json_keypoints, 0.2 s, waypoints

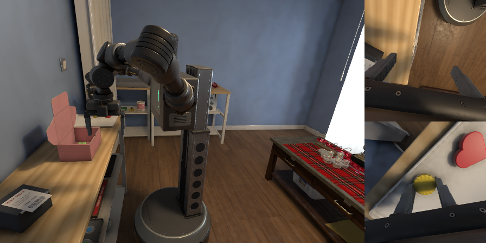R 501 -537 23, 0 0 -100, -77 64 0, 42. L 390 323 243, 0 0 -100, -98 18 0, 110. Base. Camera 353 1072 569, -31 -88 -36, -95 32 5
{"right": {"points": [501.3, -536.1, 142.6, 524.5, -556.5, 22.6, 477.1, -516.7, 22.6]}, "left": {"points": [389.9, 322.4, 363.0, 326.0, 334.0, 242.9, 454.0, 311.2, 243.0]}, "base": [0.0, 0.0, 0.000]}

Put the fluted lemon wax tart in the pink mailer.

{"right": {"points": [501.6, -536.4, 144.4, 520.9, -553.5, 24.4, 481.2, -520.2, 24.5]}, "left": {"points": [389.9, 322.6, 362.9, 326.1, 334.2, 242.9, 454.1, 311.4, 243.0]}}
